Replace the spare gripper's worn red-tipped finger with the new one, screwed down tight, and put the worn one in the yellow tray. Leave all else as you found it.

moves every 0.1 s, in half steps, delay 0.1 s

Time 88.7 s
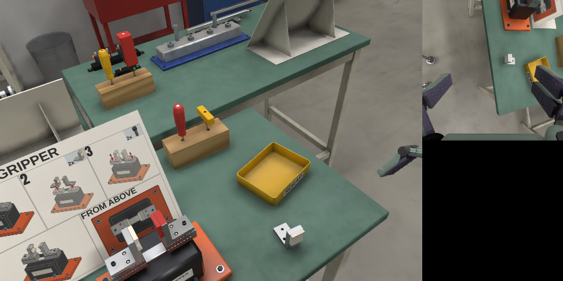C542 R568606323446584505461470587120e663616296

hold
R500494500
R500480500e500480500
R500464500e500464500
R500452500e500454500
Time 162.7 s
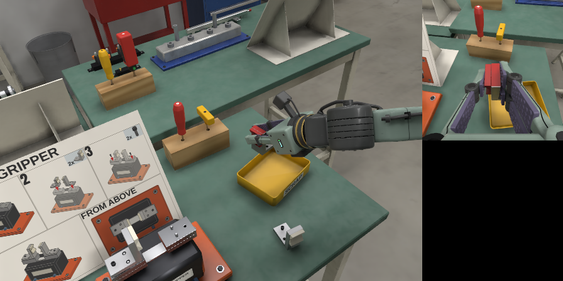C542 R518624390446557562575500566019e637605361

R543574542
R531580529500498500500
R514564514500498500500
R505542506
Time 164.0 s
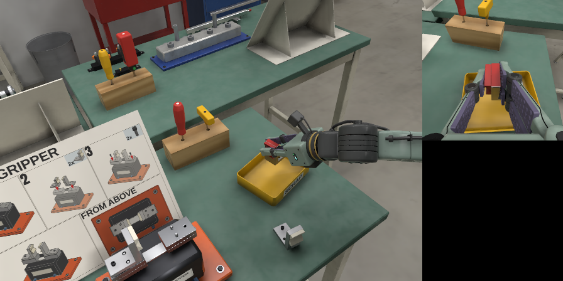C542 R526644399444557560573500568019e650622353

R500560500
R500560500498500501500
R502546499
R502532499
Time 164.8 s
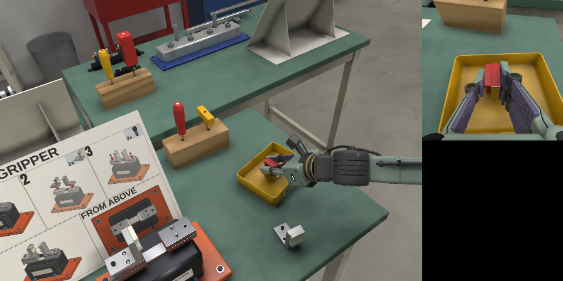C542 R527661399444557559573501568019e651633350

R500500500500500500525
hold
R500500500
hold
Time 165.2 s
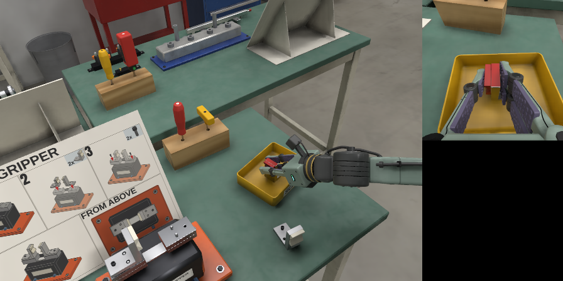C542 R527661399444557560573501568025e651633350

hold
hold
R502492499
R503480498
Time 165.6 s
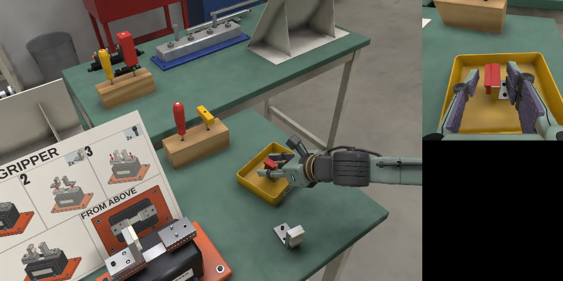C542 R527661399444557560573501568044e651633350

R505460493
R507442492
R508436491498500501500
R507448492494502502500
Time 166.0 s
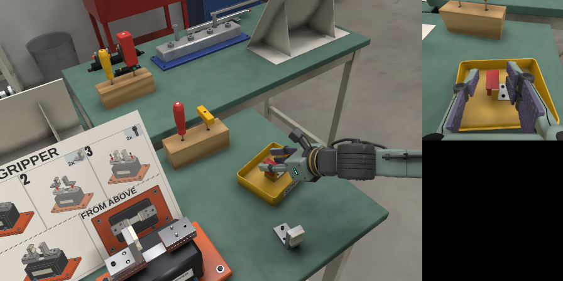C542 R528653398444557560573501568044e652628350

R506460485487508503500
R506462469478516505500
R507466461472518507500
R507478467474518505500
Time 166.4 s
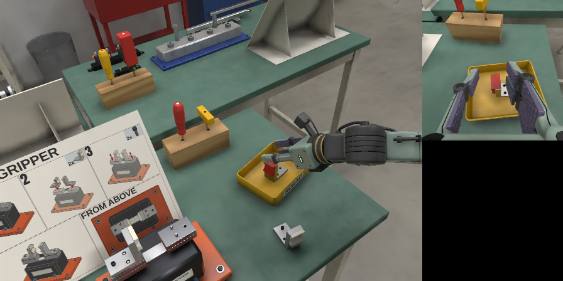C542 R529643394446561557577509563044e652620351

R505490468471522505500
R502492460461534508500
R504492451449546510500
R504496441442554507500
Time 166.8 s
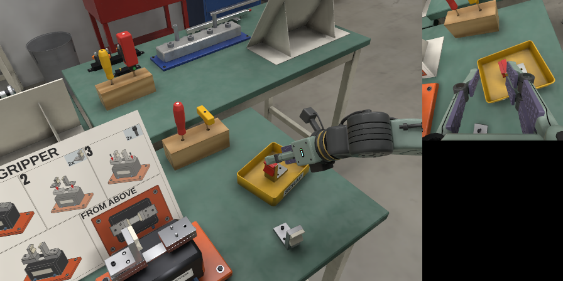C542 R531639386452572551586527544044e648617354

R505498435441562506500
R504500431443566502500e448464531
R504502431448568498500e447456526
R505504432452570494500e450462524
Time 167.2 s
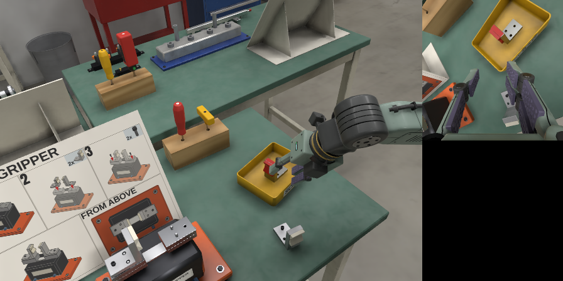C542 R532638372467588534592539489044e638611361

R506508437455570492500e451462518
R504512441457570488500
R503512452467562488500
R502512463476548489500
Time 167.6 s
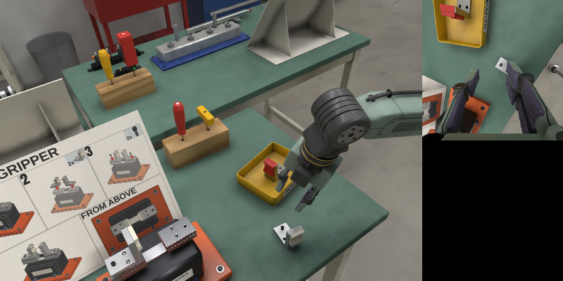C542 R533640358485598516573522435044e628603365

R502516468483536491500
R504526463485532491500
R502532468488528491500e485496504
R501532482491520492500e490496503
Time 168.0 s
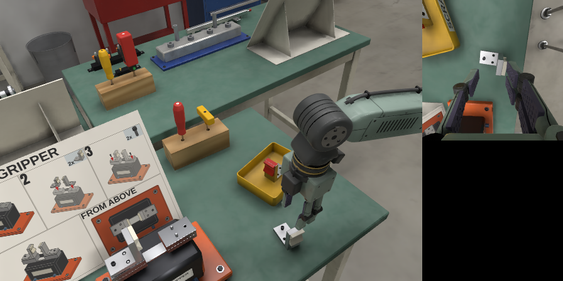C542 R534644350496600504550506414044e622601367

R501522492493512495500e494502502
R500510497
hold
hold
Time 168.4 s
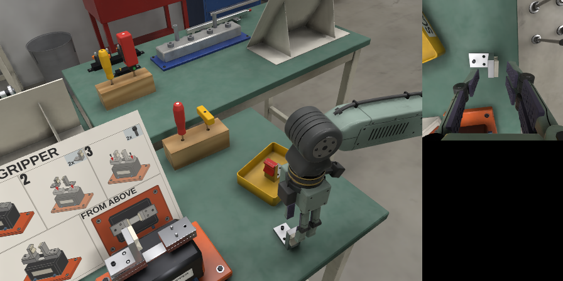C542 R534648348500600500541500409044e621601367

R500508500
R500518500500498500500
R500528500
R500534500
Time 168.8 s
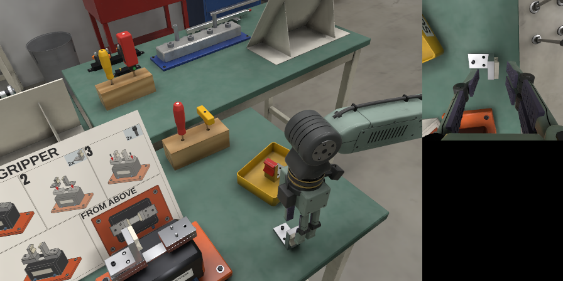C542 R534651348500600500542500409044e621602367

R500540500
R500542500
R500534500
R500524500
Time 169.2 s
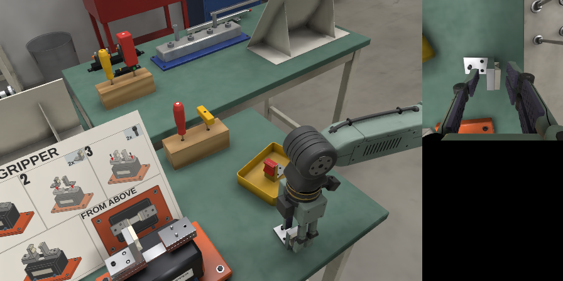C542 R534660348500600500542500409044e621607368

R502514499
Re502494499
R500500500
R500498500500500500465
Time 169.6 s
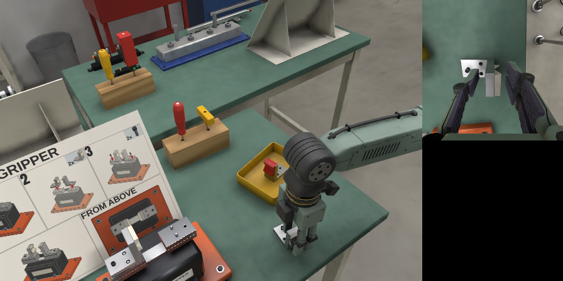C542 R534662347500600500542500409044e622608368

hold
hold
hold
hold
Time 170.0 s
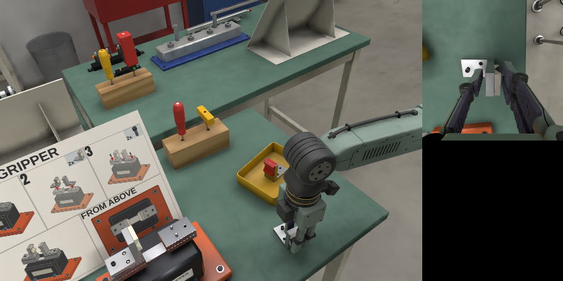C542 R534662347500600500542500409027e622608368

hold
hold
hold
hold
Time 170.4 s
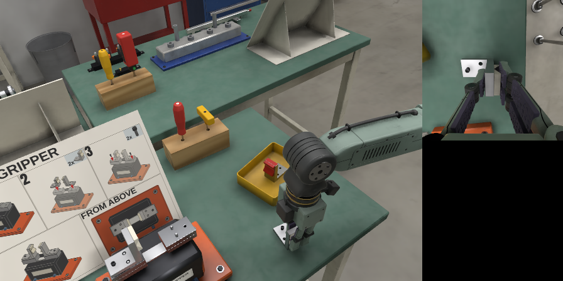C542 R534662347500600500542500409019e622608368

hold
R500486500
R501472502
R500460503
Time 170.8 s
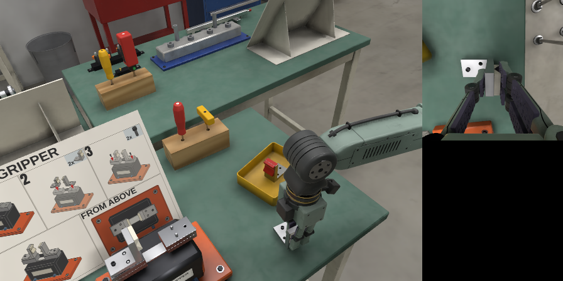C542 R534660347500600500542500409019e622607368

R500454500500502500500
R496442498500510500500
R492428499500520500500e486452496
R478408497500534500500e472432494
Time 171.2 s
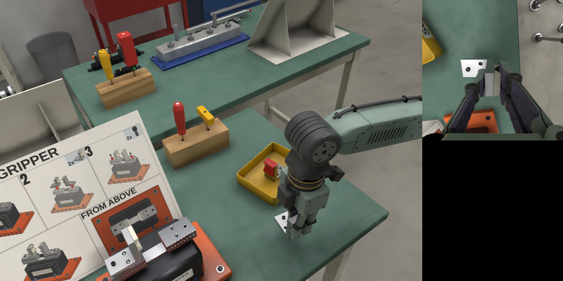C542 R533649347500600500537500407019e621603368

R461392493500548500500e455418492
R444396488500558500500e442412487
R429408487500566500500e431412483
R409420485501572502500e409428485
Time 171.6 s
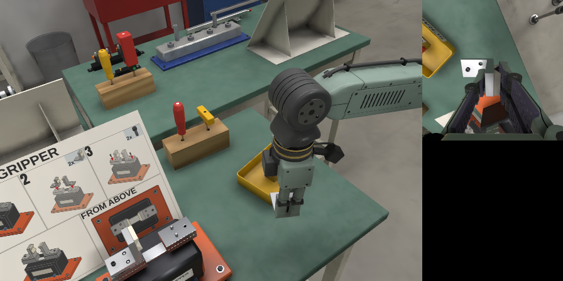C542 R524627346500600500501500400019e612586366

R393430480501574502500e390452490
R386448478501568502500e378480494
R379456478500566503500e374482485
R376462478500560503500e373492478
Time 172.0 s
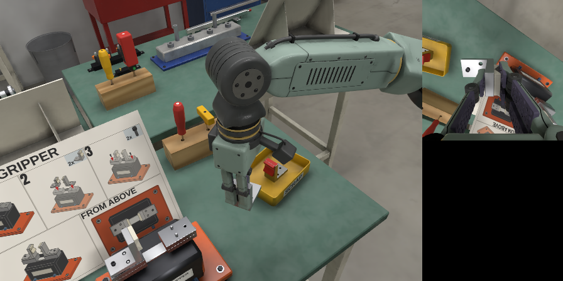C542 R501613341500600500450500413019e589575363

R376464478501556502500e374494467
R387470479501546502500
R401474481501536502500
R426490487502526503500
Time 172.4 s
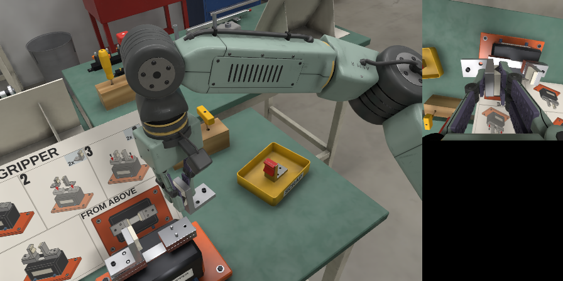C542 R476606337500600499422500438019e563573356

R451512493502516503500
R470540498
R484560500500502500500e495522509
R493566501e504522515
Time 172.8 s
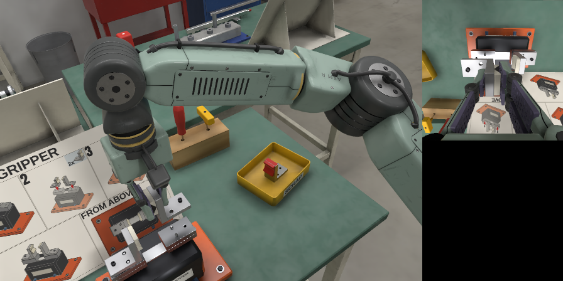C542 R466610335499600500416499446019e552574351

R498558501e508522517
R501542502
R502530499
R502516499
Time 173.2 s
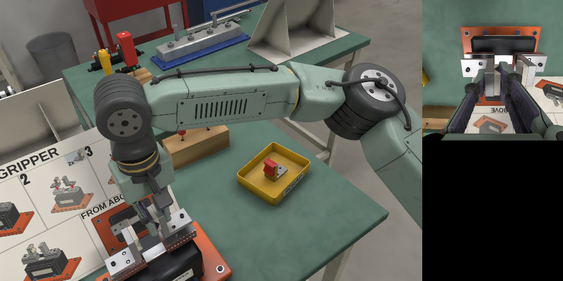C542 R466621335499600500415499447019e553578354

hold
hold
hold
R498504501
R500510503
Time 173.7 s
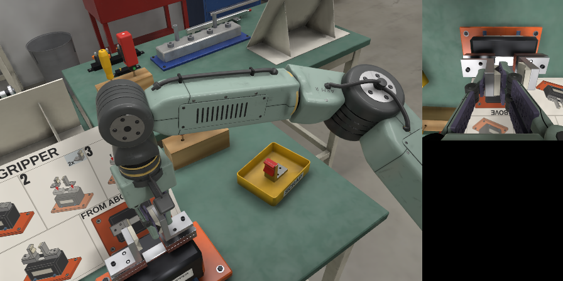C542 R466623335499600500416499446019e553579355

R501514502
R502512499
R500512500
R500512500
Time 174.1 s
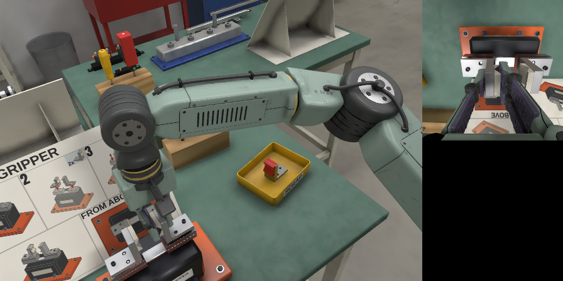C542 R466625335499600500415499447019e553580356

hold
hold
hold
R500500500500500500500
hold
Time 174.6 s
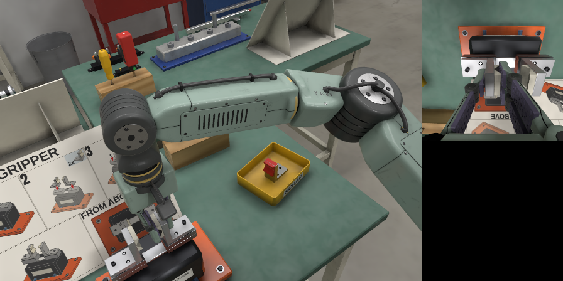C542 R466626335499600501416499446019e553581356

hold
hold
R500500500500500500519
hold
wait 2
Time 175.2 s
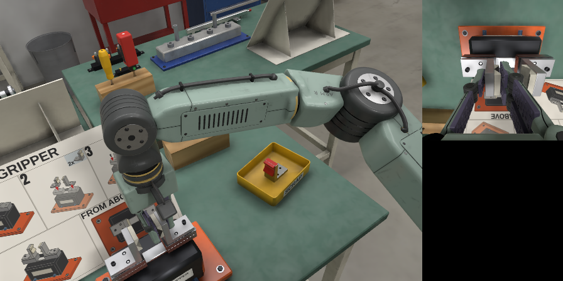C542 R466626335499600500416499446026e553581356

hold
hold
R500496500
R498484501
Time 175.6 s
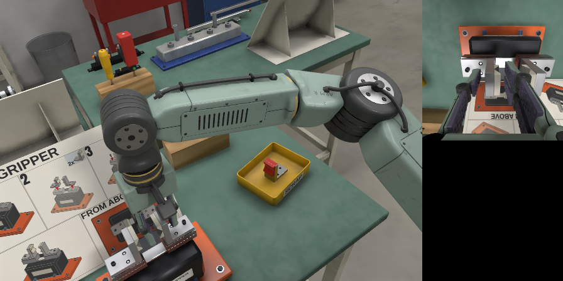C542 R466626335499600500416499446038e553581356

R498468501
R500452500
R500444500499498498500
R500450500499496498500
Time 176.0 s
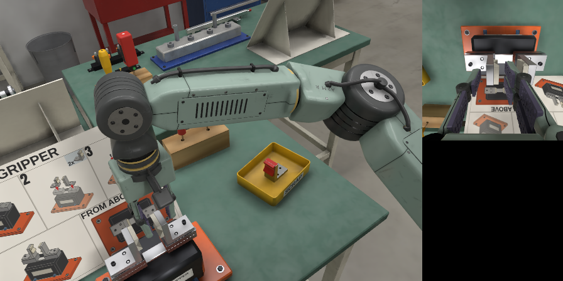C542 R466618335499600500416499446038e553579355

R502458506500492500500e499480488
R509466524500484500500e509484495
R517474550502476499521e518494506
R525490580502468499500e525508519
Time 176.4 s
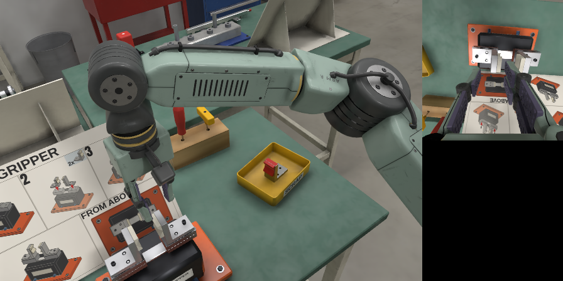C542 R467610339499600500421499439038e553575352

R531502600500460500500e534516527
R536508614500454500500e535522528
R539508617500448500500e530520525
R538508616502446499500e525518519
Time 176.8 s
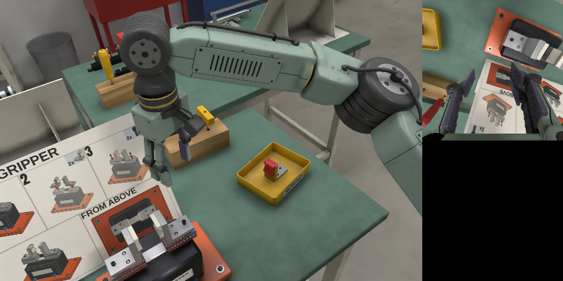C542 R474610360499600500443499418059e559578357

R536506614502448499500e520516515
R535506612502452499500e510512510
R535506612502456499500e507512505
R533508604500462500500e500510503
